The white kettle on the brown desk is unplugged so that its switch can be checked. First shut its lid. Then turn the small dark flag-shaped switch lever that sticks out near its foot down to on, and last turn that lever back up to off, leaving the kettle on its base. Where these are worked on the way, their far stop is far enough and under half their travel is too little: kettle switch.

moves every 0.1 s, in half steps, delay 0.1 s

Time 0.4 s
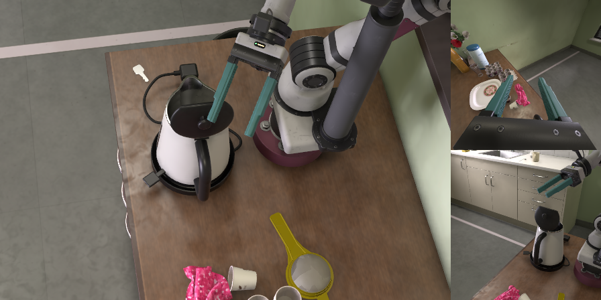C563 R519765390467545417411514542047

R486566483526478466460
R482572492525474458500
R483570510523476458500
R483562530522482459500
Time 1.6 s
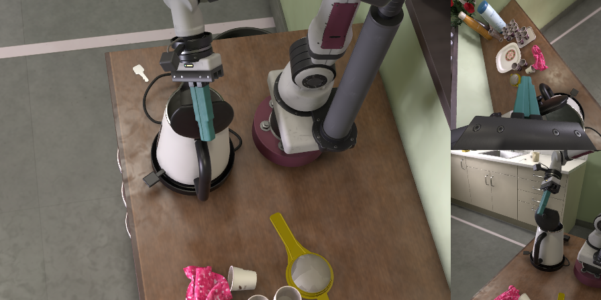C563 R512790398520571432418550528000

R499500502
R500506511499500502500
R497514523
R496518535
R494518543
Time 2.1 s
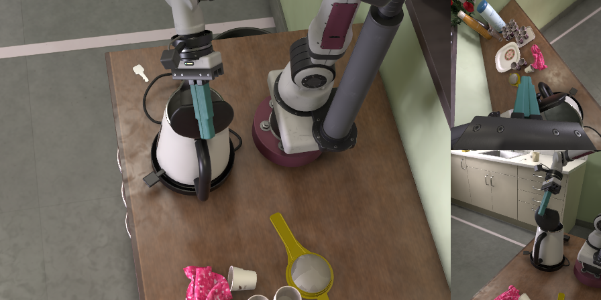C563 R512792400519570432418550528000

R493514551
R490510559
R490516563
R490520559
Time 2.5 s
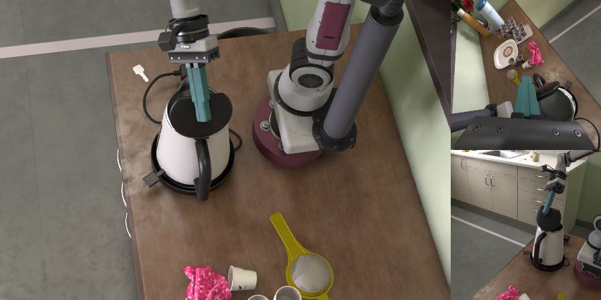C563 R510794411519570431418550528000

R490524552
R493530547
R494534539
R495534531
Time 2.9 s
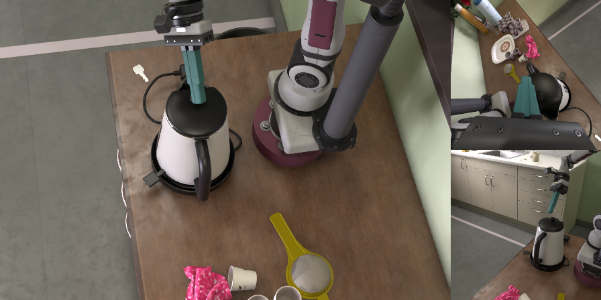C563 R508799422519570431418550528000

R496528524
R496522518
R498518510
R499516502
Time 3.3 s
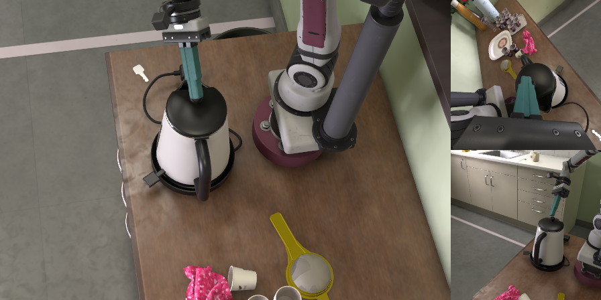C563 R507805428519570431418550528000

R500514500
R500514500
hold
hold
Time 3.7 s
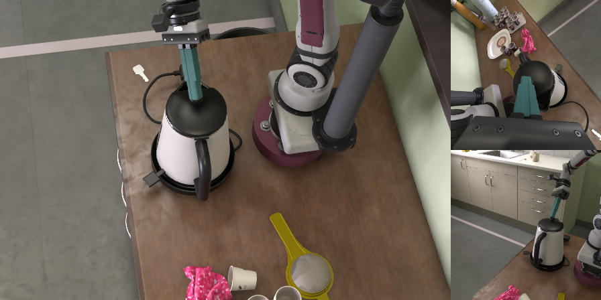C563 R507807428519570432418550528000

hold
R499494497
R495480496
R473470488501504492500
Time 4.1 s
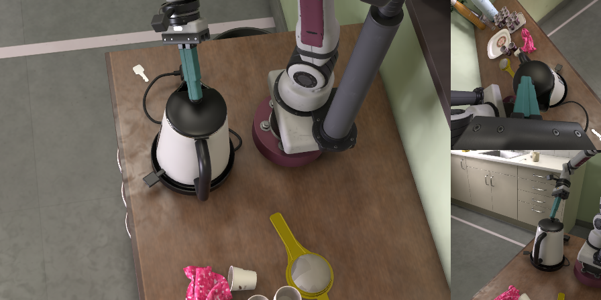C563 R507806428519570432418550528000

R446472483501510483524
R416492476502514475500
R399518476504518471500
R405552478505518469500
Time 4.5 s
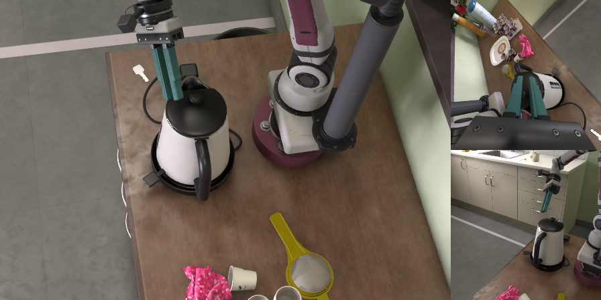C563 R494803424525569432428560534020

R420582483504518471500
R443604486507518475500
R461616489509516475500
R477622492510514478500
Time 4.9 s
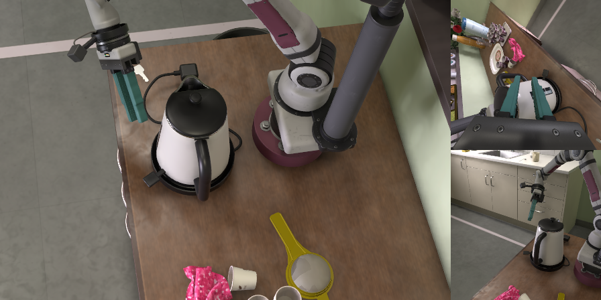C563 R479821421532566432447572544024

R489624495511514481500
R499614493510512482500
R507598490508508486500
R513578486506506492500
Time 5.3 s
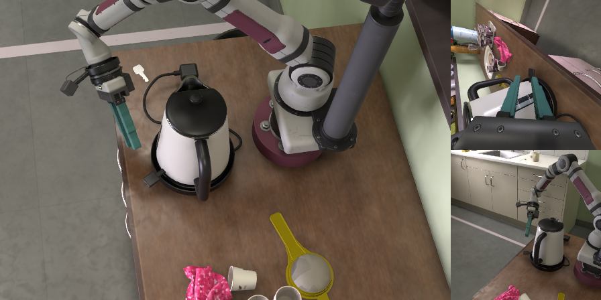C563 R478845419537564433462576552024

R515558485505504493500
R515538487
R511524490503502499500
R507512494
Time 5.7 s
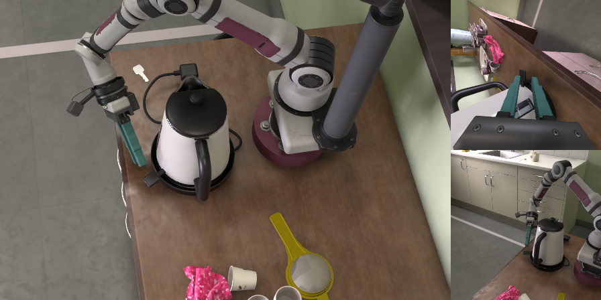C563 R481856416539564434467577555024

hold
R500500500500500500500
hold
R501502498
R506506492
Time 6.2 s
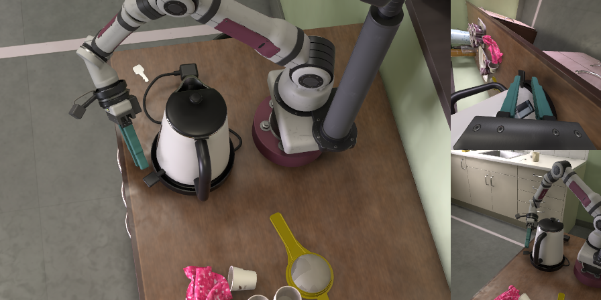C563 R481857415538565434467576556024

R514510484499500497500
R516510479
R517510477500500500500
R513510480
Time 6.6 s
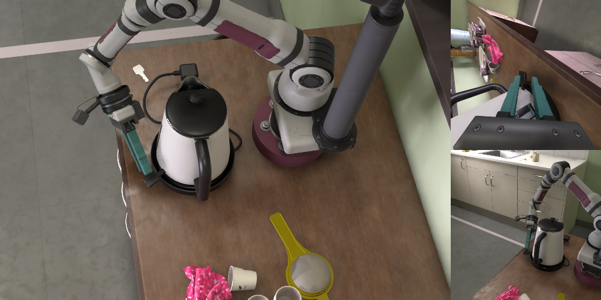C563 R483859413539564434468577555024

R508508486
R503510493
R502512496
R500514500
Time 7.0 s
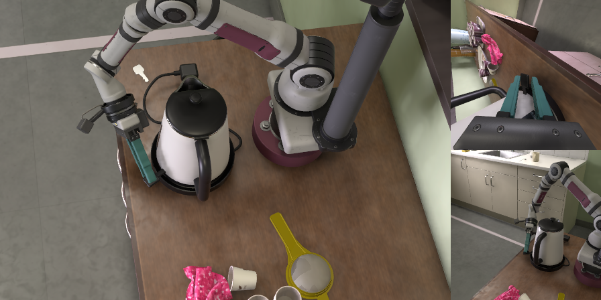C563 R485861409539564434468577555024

R500514500
R500512500
hold
hold
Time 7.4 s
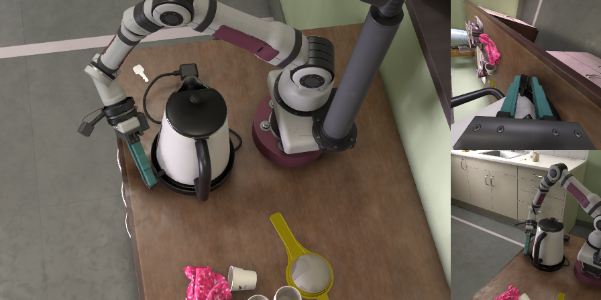C563 R485864409539564434468577555024

hold
R500492500
R500486500
R500482500
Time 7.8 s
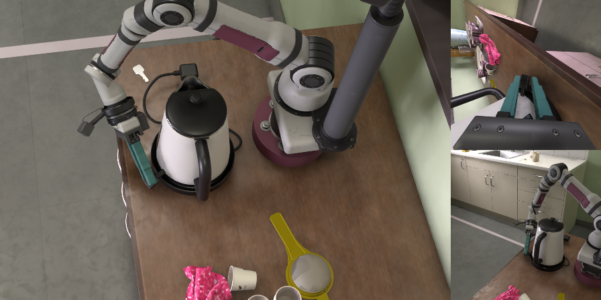C563 R485863409539564434468577555024

R502482501
hold
R500496500
hold
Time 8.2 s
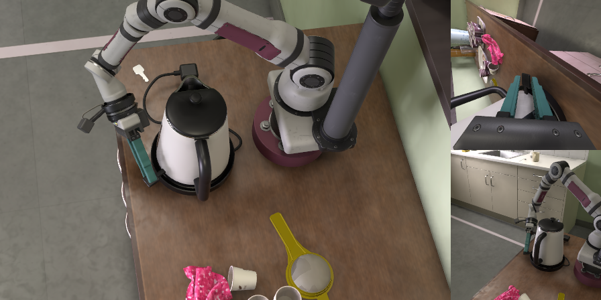C563 R486860409539564434468577555024

hold
R495498507
R491496516
R484490521
R479482523500500500524
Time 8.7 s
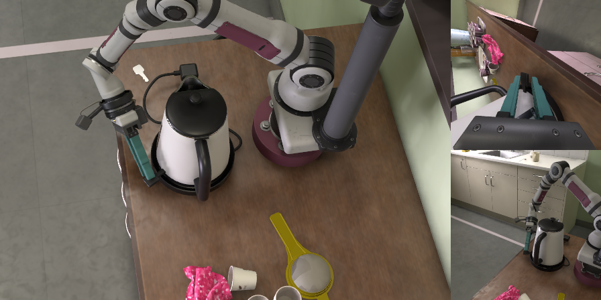C563 R484859411539564434468577555024

R468466512
R461454498500500500540
R460446482500500500538
R461444470
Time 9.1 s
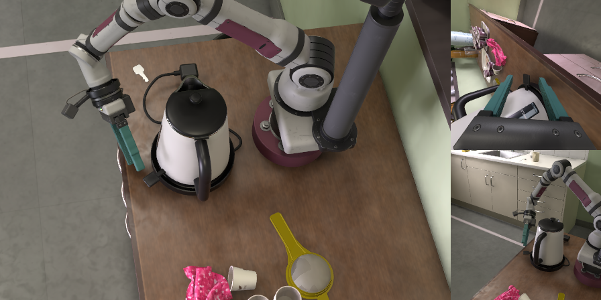C563 R477852413539564434468577556064

R463448464
R467456466
R475466472
R485476480
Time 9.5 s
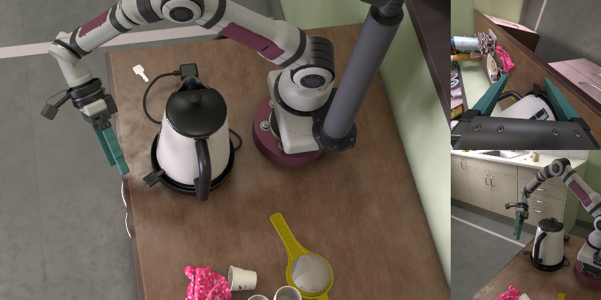C563 R470841406539565434467576556080

R491488490
R497496497
hold
hold
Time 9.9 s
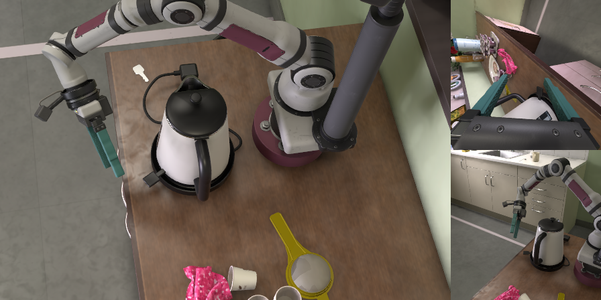C563 R469839404539564434467577555080

hold
hold
hold
hold
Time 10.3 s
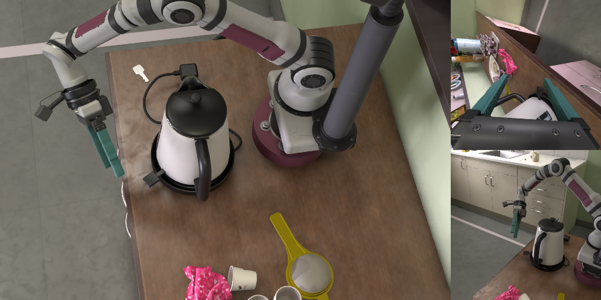C563 R469839404539564434468577555080

hold
hold
hold
hold
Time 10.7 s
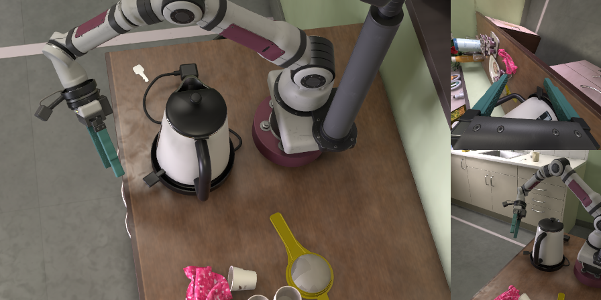C563 R469839404539564434468577555080

done
